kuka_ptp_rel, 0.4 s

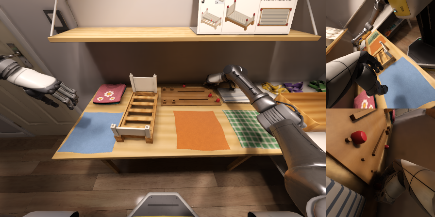R joints 56 44 -32 60 82 -52 -83, 878 -363 799, 62 -14 -77, 23 97 0, 26, tips 14 22 134, 17 80 135, 7 47 80, -11 44 72. L joints 8 97 14 120 133 -77 -57, 446 395 982, 14 0 -99, -1 100 0, 49, tips 13 -18 134, 25 -84 135, 6 -83 135, -11 -84 131. Torso joints 575. Base. Head 0 45. Camera 136 1 1276, 70 0 -71, 0 -100 0

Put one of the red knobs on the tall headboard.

R: PTP_REL {A1 -0.18, A2 0.25, A3 0.08, A4 0.44, A5 -0.02, A6 -0.08, A7 0.21}
R: GRIP(18.8)
R: SET_thumb({thumb_x 1.1, thumb_y 4.4, thumb_z 0.0})
R: SET_index({index_x 0.0, index_y -4.1, index_z 0.0})
L: GRIP(48.8)
